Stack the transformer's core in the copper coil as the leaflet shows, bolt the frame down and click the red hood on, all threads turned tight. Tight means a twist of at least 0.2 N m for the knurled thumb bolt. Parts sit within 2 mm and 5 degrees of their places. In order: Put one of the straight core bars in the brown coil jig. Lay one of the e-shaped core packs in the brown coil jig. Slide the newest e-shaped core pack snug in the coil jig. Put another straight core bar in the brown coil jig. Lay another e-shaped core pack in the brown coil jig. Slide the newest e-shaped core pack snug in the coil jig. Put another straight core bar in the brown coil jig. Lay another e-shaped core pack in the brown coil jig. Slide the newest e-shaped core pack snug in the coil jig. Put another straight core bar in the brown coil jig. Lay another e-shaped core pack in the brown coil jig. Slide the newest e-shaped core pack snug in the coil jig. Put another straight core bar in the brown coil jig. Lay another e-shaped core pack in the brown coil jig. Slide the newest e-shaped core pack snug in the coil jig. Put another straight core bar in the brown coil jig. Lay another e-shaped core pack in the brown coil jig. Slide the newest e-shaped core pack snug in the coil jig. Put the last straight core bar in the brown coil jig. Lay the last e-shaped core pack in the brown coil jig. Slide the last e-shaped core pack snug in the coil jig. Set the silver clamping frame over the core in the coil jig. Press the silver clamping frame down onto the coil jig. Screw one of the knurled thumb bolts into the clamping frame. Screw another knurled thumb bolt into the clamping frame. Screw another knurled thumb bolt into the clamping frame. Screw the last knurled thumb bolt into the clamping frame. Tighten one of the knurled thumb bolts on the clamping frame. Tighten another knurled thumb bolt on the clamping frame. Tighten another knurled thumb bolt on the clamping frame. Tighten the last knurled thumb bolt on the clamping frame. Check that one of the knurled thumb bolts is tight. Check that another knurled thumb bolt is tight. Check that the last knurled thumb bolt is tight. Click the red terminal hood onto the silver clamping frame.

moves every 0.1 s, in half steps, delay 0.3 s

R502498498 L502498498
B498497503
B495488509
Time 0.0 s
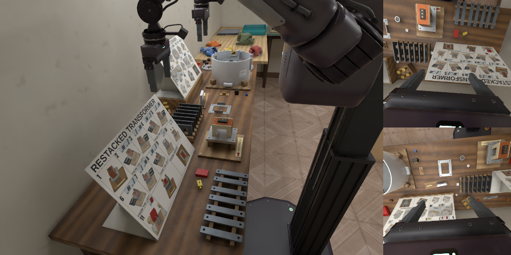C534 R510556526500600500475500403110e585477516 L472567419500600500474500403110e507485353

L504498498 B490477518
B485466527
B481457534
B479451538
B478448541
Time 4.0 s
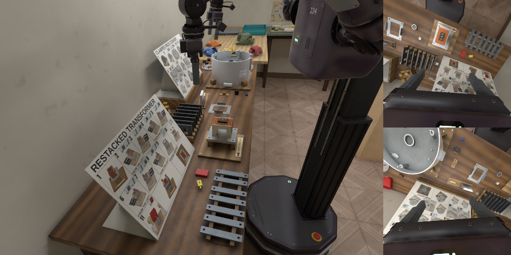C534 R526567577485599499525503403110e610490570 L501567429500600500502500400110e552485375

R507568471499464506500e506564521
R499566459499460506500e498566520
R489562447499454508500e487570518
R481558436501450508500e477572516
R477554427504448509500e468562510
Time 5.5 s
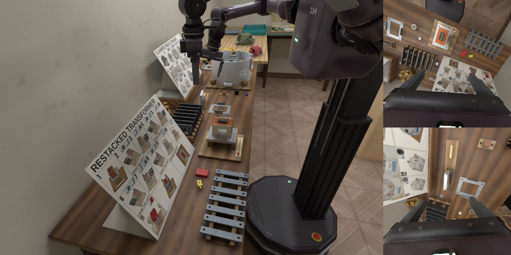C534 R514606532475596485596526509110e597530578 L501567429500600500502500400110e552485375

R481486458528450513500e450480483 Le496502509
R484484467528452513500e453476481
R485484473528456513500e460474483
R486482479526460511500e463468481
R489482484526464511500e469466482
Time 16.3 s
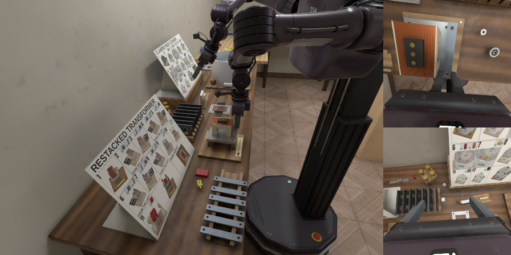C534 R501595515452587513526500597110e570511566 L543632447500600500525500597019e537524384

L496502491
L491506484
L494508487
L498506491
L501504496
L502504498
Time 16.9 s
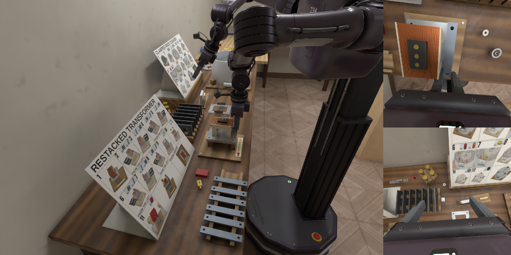C534 R501595515451587513526500597110e570511566 L542633445500600500525500597019e537524383

hold
hold
L502500498500500500510
L502500498500500500509
hold
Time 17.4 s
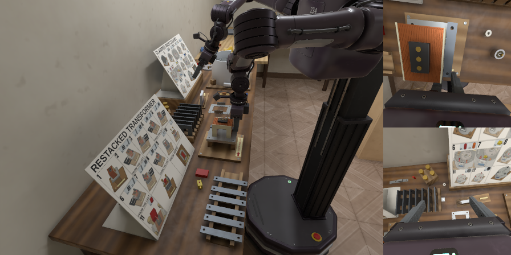C534 R501595515451587513526500597110e570511566 L541634445500600500525500597019e537525382

hold
hold
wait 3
L516474493500500500496
L528446491500500502500
L522422490501500506500
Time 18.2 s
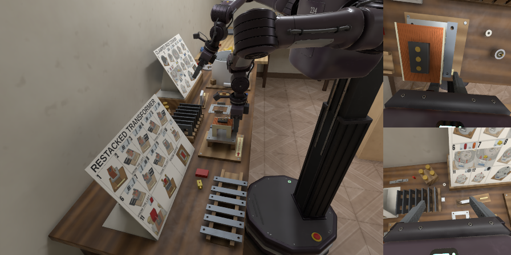C534 R501595515452587513526500597110e570511566 L541635445500600500525500597028e537525383

L506410491504500513500
L476408496505500519500
L449420503506500521500e516444479
L423454510506500521500e510468490
L405490517505500519500e501494504
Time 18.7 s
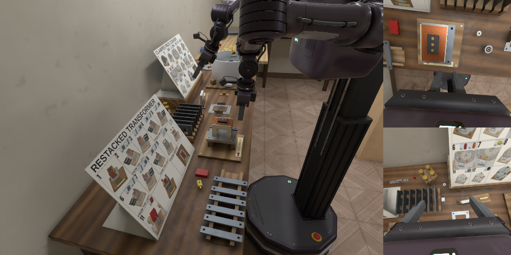C534 R501595515451587513526500597110e570511566 L544617443493600502525500597024e539515378

L399512518503500515500e495508515
L399520518503500515500
L401522518505500515500
L401522518505500517500
L401522518505500517500
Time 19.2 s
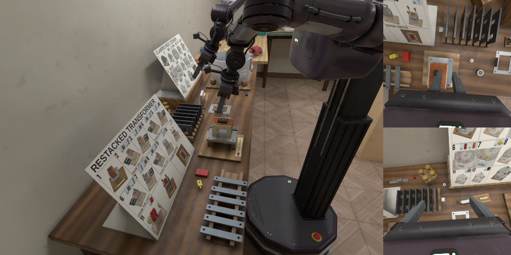C534 R501595515452587513526500597110e570512566 L520610447475597506525500597024e540509376

L399518518505500519500
L397516518506500521500e493524525
L403520517506502521500e493528529
L433538510505502515500e493536525
L465554504504500511500
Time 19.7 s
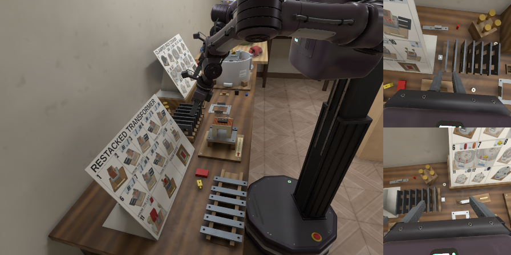C534 R501595515451587513526500597110e570511566 L492616452461591509524501597024e538515382

L488538500
hold
hold
hold
L502518500
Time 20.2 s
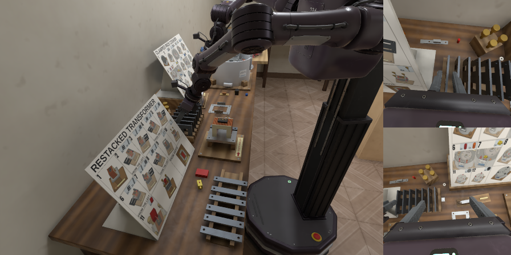C534 R501595515452587513526500597110e570511566 L478625454451587512525500597024e537523387

L502536500
L502540500
L503534496
L505524497
L504514499
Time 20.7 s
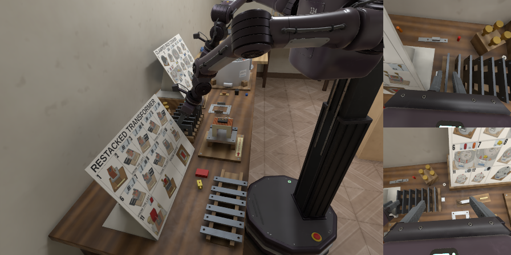C534 R501595515451587513526500597110e570511566 L478631454452587512525500597024e536526388

hold
L502500498
hold
hold
L502498498500500500476
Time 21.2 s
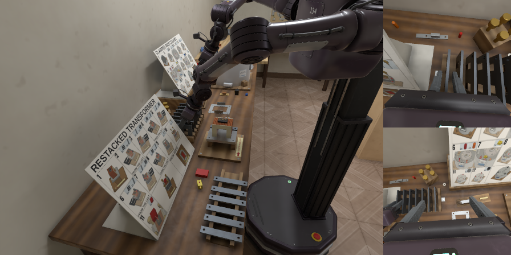C534 R501595515451587513526500597110e570511566 L479636454451586512525500597024e536530390

hold
L502498498
hold
hold
hold
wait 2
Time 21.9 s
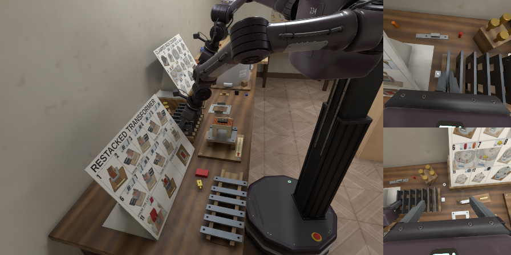C534 R501595515451587513526500597110e570511566 L479636454451587512525500597006e536530390

L502452498
L505406497502500498500
L511386486511500498500e508430447
L523392474521500496500e517434416
L531396465530500493500
L533400461534500492500
L535410456534500490500
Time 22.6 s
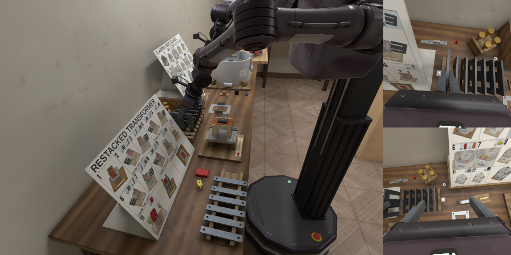C534 R501595515452587512526501597110e570511566 L480618452453587517525495597006e537520383

L537420454536500490500
L538440450538500491500
L536464446538500491500
L534488439538500491500
L532506437536500490500e575538426
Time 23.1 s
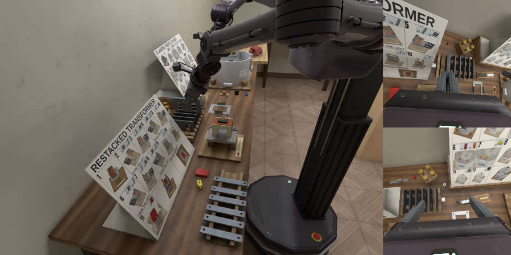C534 R501595515452587513526500597110e570511566 L490595441460581544523462590006e550512352

L532518435536500490500
L534524437538500491500
L535534441538500491500
L536540448536500490500
L539548454536500490500
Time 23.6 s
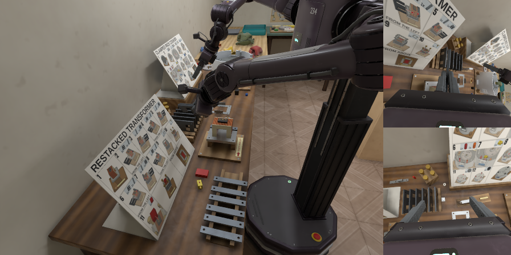C534 R501595514452587513526500597110e570512566 L499595425467564570518432571006e571521329

L541556465536500490500
L544566473536498490500
L544572482536498490500
L545576488534500492500
L542572495532500492500
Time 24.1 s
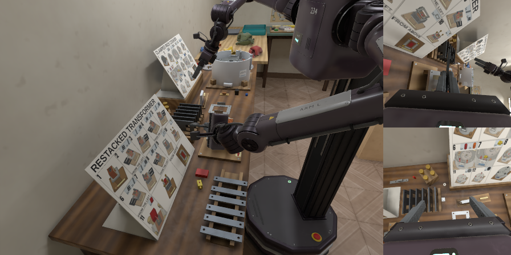C534 R501595514451587513526500597110e570512566 L509609412472538588511410543006e584532322

L530562512525500494500
L520548526519500497500
L510524522
L504506509502498498500
hold
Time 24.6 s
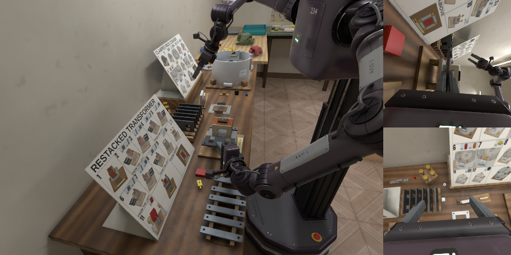C534 R501595514451587513526500597110e570512566 L519629411474514596504401515006e581551327

hold
hold
hold
L500496502
hold
hold
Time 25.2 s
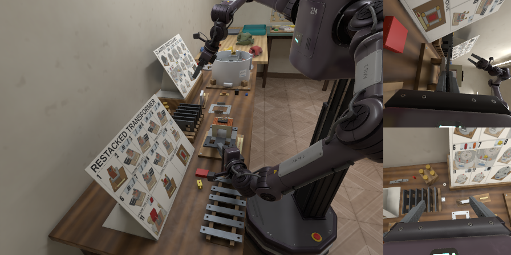C534 R501595514451587513526500597110e570511566 L520631413473512596503401513006e580555330

L502496500502500500500
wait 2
L502498502
L503502507502500500500e490506508
L504504509
L504502511
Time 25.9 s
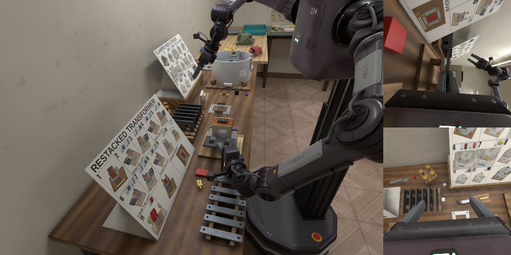C534 R501595514452587513526500597110e570511566 L519631414473512596503401513006e580556330

L506500511502500500500
L506498511
L506496511
L506496511
L504496511
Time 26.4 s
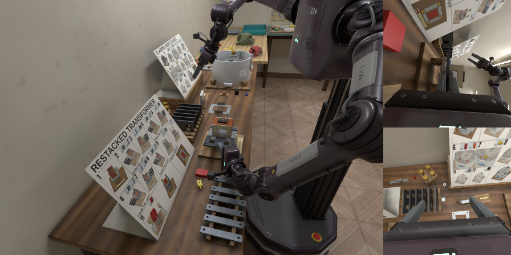C534 R501595514452587513526500597110e570511566 L520632416473511596503401512006e578557331

L504496511
L506496513
L506498513
L504498511
L504496511
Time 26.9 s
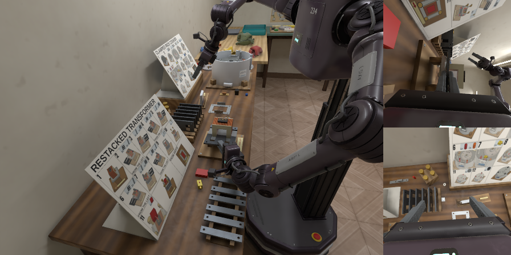C534 R501595514452587513526500597110e570511566 L521632419473511596503401512006e578557331

L504496511
L504498511
L504498511
L506496511
L504496511
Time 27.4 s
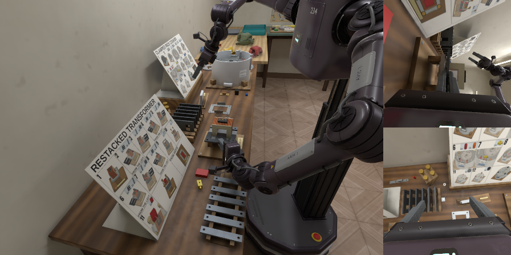C534 R501595514451587513526500597110e570511566 L522632422473511596503401512006e577558332

L505498507
hold
hold
L502496500
L502498500500502500532
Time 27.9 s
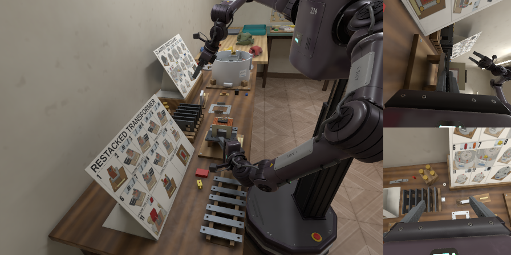C534 R501595514452587513526500597110e570511566 L522632424473511596503401512006e577558333

hold
hold
hold
hold
L502498500
hold
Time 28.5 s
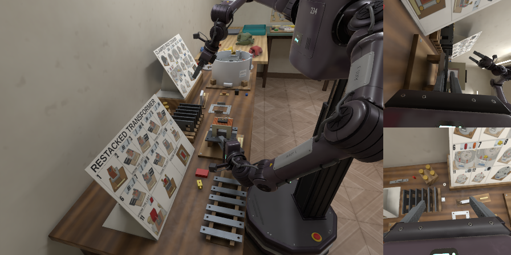C534 R501595514452587513526500597110e570511566 L522632424474511596503401512020e577558333

L498500487
L495498471
L493498462
L490498464
L490490476
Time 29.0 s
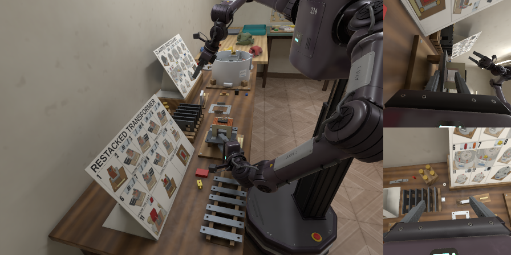C534 R501595515451587513526500597110e570511566 L522632423474511596503401512038e577558332

L489480492
L493476507
L497480516
L504488525
L509494530
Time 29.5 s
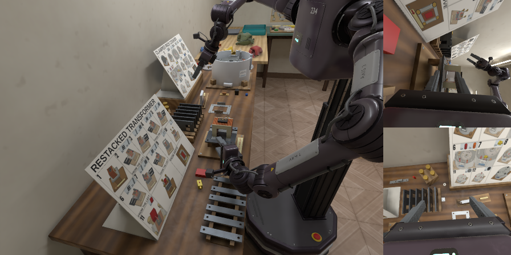C534 R501595514451587513526500597110e570511566 L519629416474511596503401512038e578556330

L510498532
L511500530
L511500528e486504510
L508500522
L505498515
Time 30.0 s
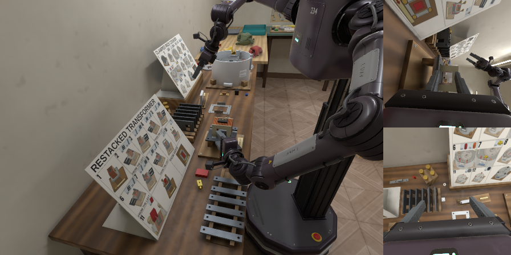C534 R501595514451587513526500597110e570511566 L519627423474511596503401512037e577555331

hold
hold
L496482467496500501490
L490468431490502500500
L498480433480506500500
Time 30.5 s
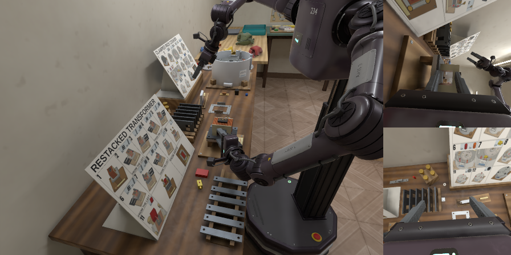C534 R501595514452587513526500597110e570512566 L520628427474511596503401512038e576555332

L515500454470510499500
L518508467464510499500e516452481
L520510471462510499500e524464482
L521512471464510499500e521468486
L521510471464510499500e514472490
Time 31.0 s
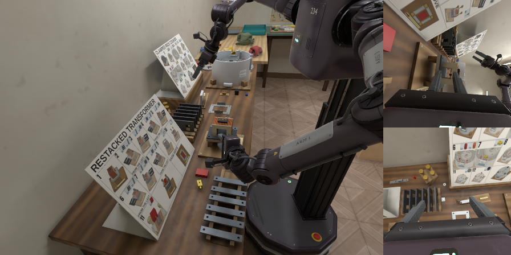C534 R501595514451586513526500597110e570512566 L521625413478529593503405530028e580544325

L520510469464510499500e509476494
L520510469464510499500
L520512469462510499500
L522510469462512499500
L520508469464510499500
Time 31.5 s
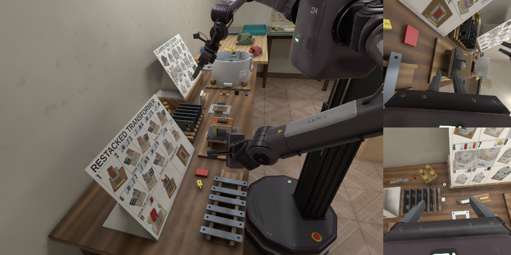C534 R501595514451587513526500597110e570511566 L526628405486559579507421560028e586535321

L520510467464510499500
L520510467464510497500
L518506469464510497500
L518506467464510499500
L520506467464510499500
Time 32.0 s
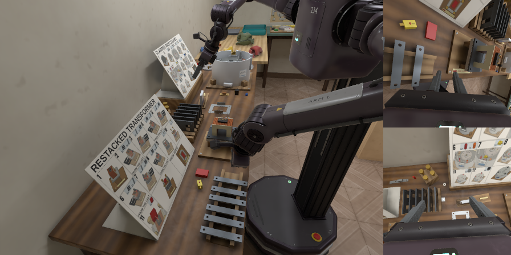C534 R501595514451587513526500597110e570511566 L532631396494583555513446583028e587530321

L520506467464510499500
L520506467462510499500
L519506465462508499500
L518510467465508500500
L515532476476506500500
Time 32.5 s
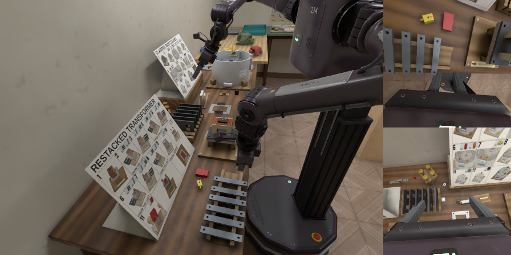C534 R501595514451587513526500597110e570511566 L537633387499597524521477595028e582528322

L510550488486504499500
L505536495e481522515
L502512498e495514507
L502500500500500500500e498506502
hold
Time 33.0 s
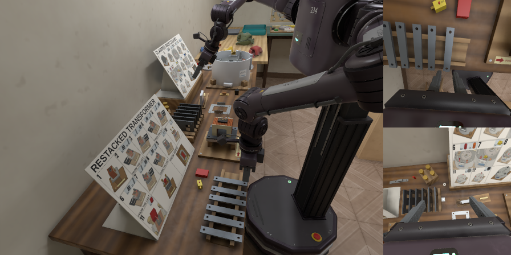C534 R501595514452587513526500597110e570511566 L540641380500600500527500596028e573529327

L502498500
L502500500
L502512498
L502524498
L502528500
L502524500
